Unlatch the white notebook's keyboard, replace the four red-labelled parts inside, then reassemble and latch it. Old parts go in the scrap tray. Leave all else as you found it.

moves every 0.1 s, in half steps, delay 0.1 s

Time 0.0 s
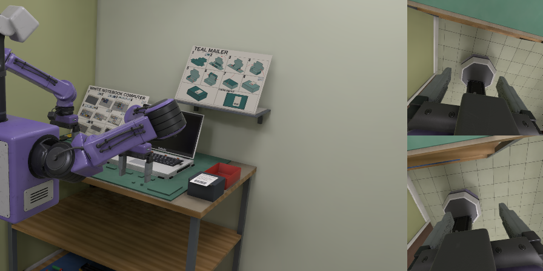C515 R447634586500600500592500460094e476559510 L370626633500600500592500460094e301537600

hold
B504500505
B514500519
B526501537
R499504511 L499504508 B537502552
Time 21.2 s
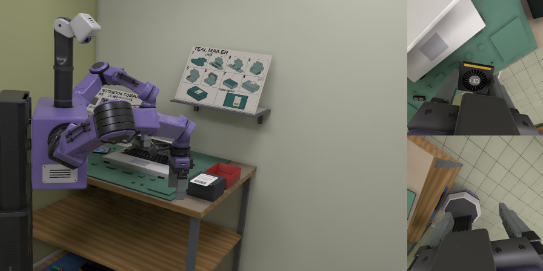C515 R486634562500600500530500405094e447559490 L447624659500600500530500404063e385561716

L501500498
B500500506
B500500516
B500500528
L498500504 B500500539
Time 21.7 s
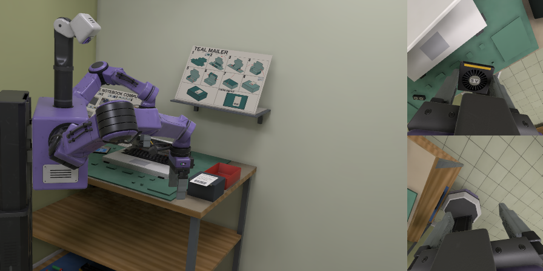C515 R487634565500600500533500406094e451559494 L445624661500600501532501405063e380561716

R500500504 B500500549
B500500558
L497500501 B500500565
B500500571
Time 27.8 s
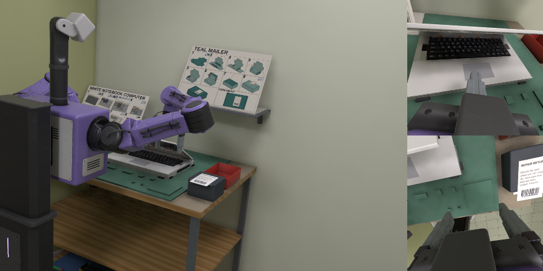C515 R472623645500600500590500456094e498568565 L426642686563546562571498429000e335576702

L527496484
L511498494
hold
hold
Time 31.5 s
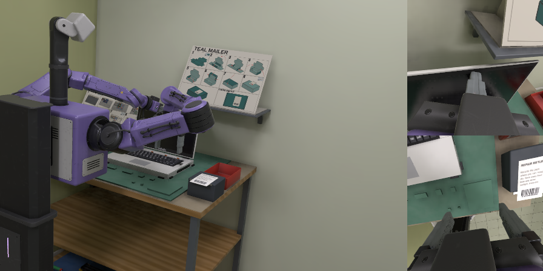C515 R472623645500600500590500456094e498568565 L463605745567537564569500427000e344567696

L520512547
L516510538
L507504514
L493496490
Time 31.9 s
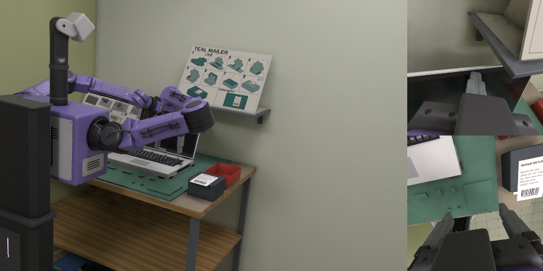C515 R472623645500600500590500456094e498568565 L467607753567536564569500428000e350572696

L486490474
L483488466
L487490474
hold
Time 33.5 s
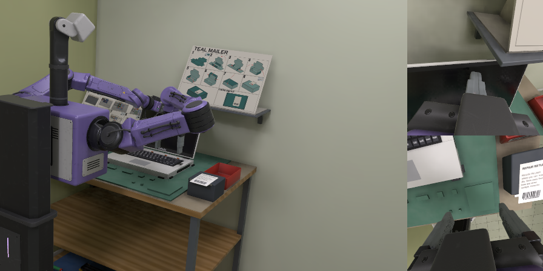C515 R472624648501600503590500456086e498568567 L463606747566537565570500428003e346568696

R500540616533500484500e497486569 L461568484487484509526
R499540623536500483500e495488573 L457572483484482510500
R498540624539498482500e493492578 L455574482484482510500
R498540624539498482500e492496580 L455574482484482510500
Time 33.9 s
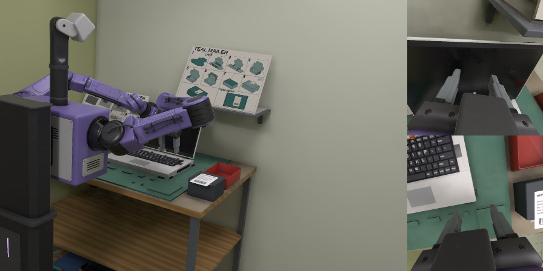C515 R472631667510598520589499455060e498565579 L457617745559545567576499435060e344569697

R498538624539498482500e489500583 L454576481484482510500
R498538624538498484500e483504585 L455576479483482512500
R498538624538498484500e481512586 L455574479483482512500
R499538623538500484500e478520587 L455574479486482511500
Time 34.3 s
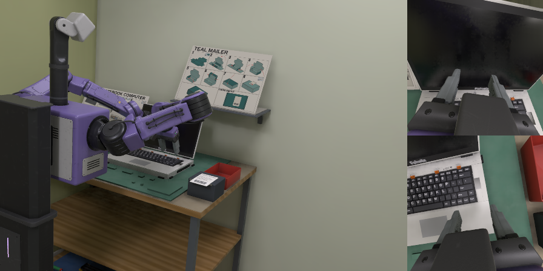C515 R472638689520589540590499456060e496565595 L449630741548555568583498444060e344571698

R497536622539500482500e477532589 L456572480486484511500
R497534617536498483500 L460566482487484509500
R497528598531498485500 L469550486488488508500
R498520572525498489500 L478534490493492506500
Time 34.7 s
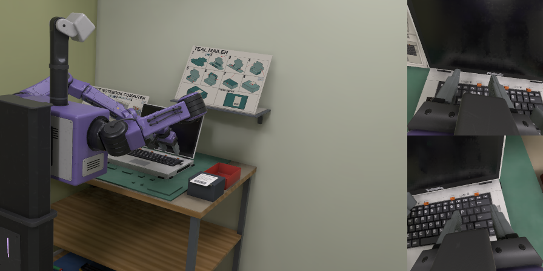C515 R472645710529576558590500456060e492569611 L441643738537564567588499452060e344573699

R499510541 L489516495497496503500e498510504
hold
hold
hold
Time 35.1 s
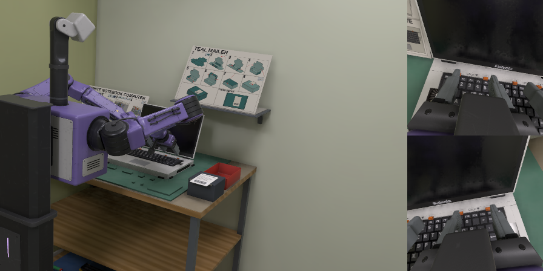C515 R472648720532569565590500456060e489573617 L438647737533567567590500456060e344575699

R499510508 L501512507499500502500
R499520517500502500500 L502524514497500503500
R501526522 L502530519
R504522520 L502528519
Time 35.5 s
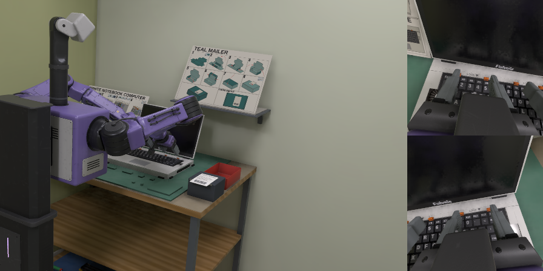C515 R472649721532568566590500456060e488574619 L438649737532568566590500456060e345576699

R504518515 L504522515
R506514511 L505516513
R506510511 L508510512
R506506511 L508506512
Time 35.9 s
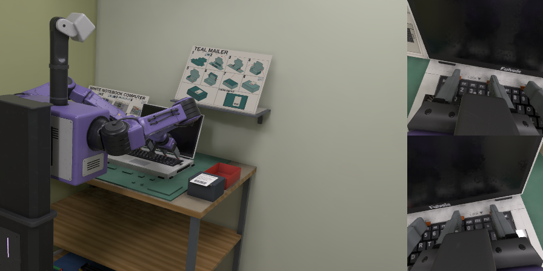C515 R473653725532568565590500456060e487576622 L439653741532568566590500456060e347579699

R505502513 L506504511
R507502514 L506504511
L506504511
L503502508
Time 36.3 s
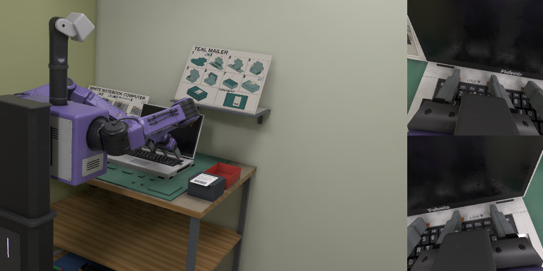C515 R473653726532568565590500456060e486577623 L440654742532568566590500456060e347580699

R505494504 L501494507500498500500
R505486498499502502500 L496486505497498501500
R512486488489502504500 L484486501489498506500
R515492472478502510462 L469492495478500510462e473490507
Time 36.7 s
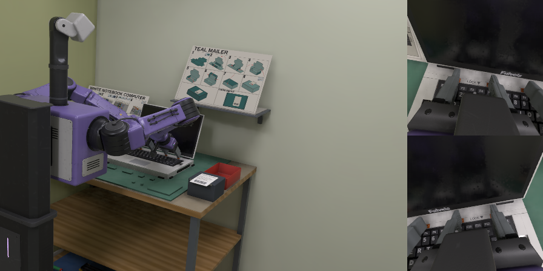C515 R474652726532569565590500456060e487575622 L440653743531570565590500457060e346578699

R518498460469500515500 L458496492469500515500e466498511
R523500455466500517500 L451500491466500517500
R525504454463500518500 L449504492463500518500
R525502454462500520500e515504482 L449502492461500518500
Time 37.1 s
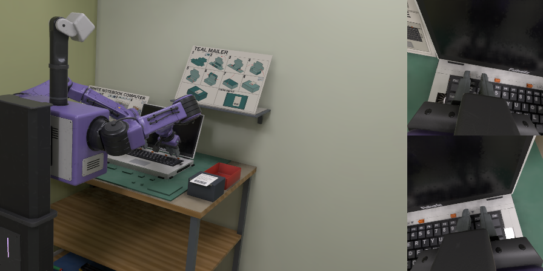C515 R477652721527580553589500455022e488573619 L433652742525581553590500457022e342578701

R525502454462500520500e512510488 L448500489461500518500
R524500452460500519500e510512492 L448500489460500519500
R524500452460500519500 L446500489460500519500
R524500452460500519500 L447500491460500519500
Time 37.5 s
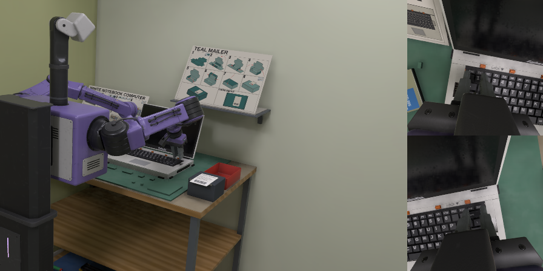C515 R481652712517593533589500455022e490574617 L424652740516593533590500456022e337578702

R524502452460500519500 L446500489460500519500
R522498453463500518500 L450498490463500518500
R518498460469500515500 L458498492469500515500
R514498469477500512500 L468498492477500512500
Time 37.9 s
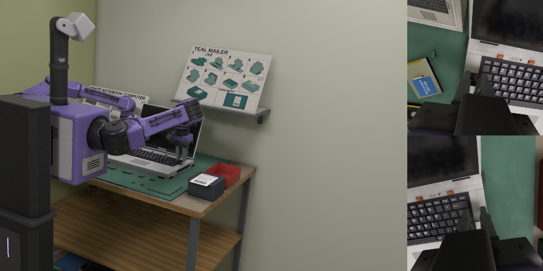C515 R486652704505599511589500455022e490575617 L415652738505599510590500456022e336580703

R508500482486500507500 L481498494486500507500
hold
L498500499
hold
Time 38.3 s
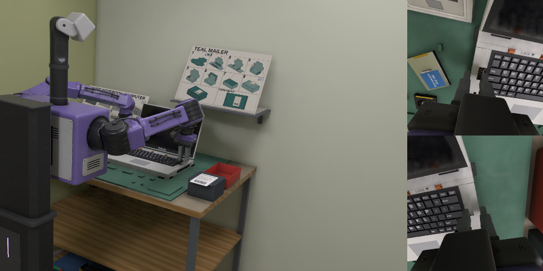C515 R488652700500600501589500455022e490576618 L411652738500600500590500456022e336580703

hold
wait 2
R500512500498498499500 L497514501e501510503
R502524501 L497528501502500501500e500520504
R502534501 L497536501
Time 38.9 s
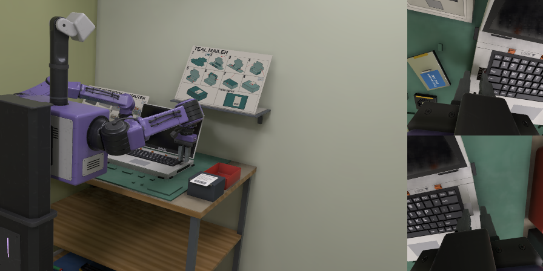C515 R488653700500600500590500456022e489577619 L411653738500600500590500456022e336582703

R502532501 L499532502
R506522496 L494520504
R513508491 L487508505
R518500490 L481500507
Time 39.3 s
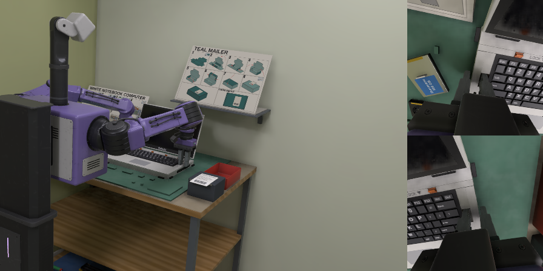C515 R488658700500600499590499456022e490579619 L410658738500600500590501456022e335584704

R518498490 L481498509
R518490490 L481490509
R517482492499500497476e506500492 L481484507501500503476
L483482508
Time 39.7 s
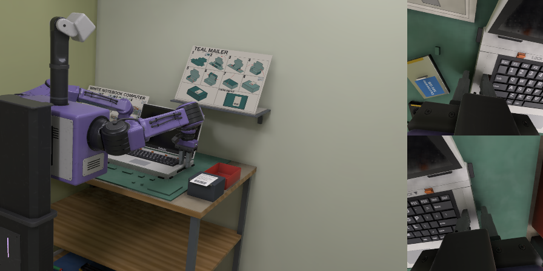C515 R489658700499600500590501456025e490579618 L409658738501600499590499456025e334584704

R525492489
R527500488
L476502518503500508500
hold
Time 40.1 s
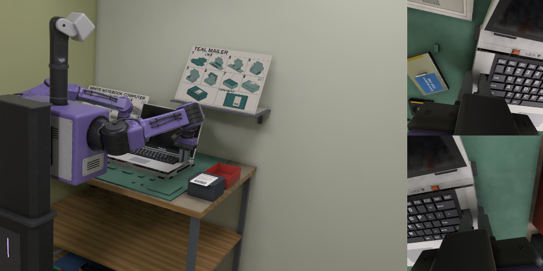C515 R488655700497600501590503457014e491579618 L410656737503600499590497456015e334583704

hold
R519490478 L480490500
R512482464 L486484478
R507482433 L492484439e486472496
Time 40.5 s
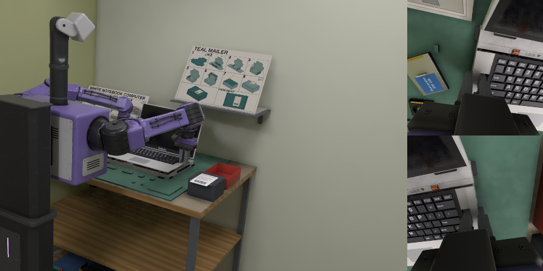C515 R488655699497600501590503456014e491578617 L410656737503600499590497456015e334583704

R501488402 L496488403e485470495
R498494378 L498494378e483470494
R499496368 L498496369e490468493
R499496368 L498498369e493468492
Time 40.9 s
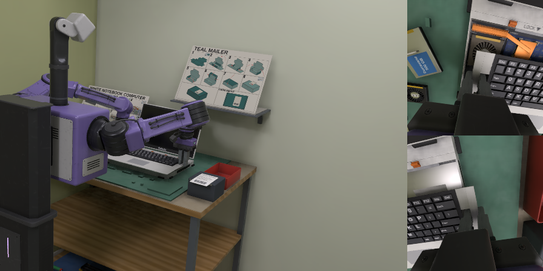C515 R488653685500600501590500456014e497574604 L410654723501600501590500456015e331578703

R499496368 L496498369e500468491
R499498368 L496498369e507472490
R497498367 L496498369e515470487
R498498369 L497498371e522472486
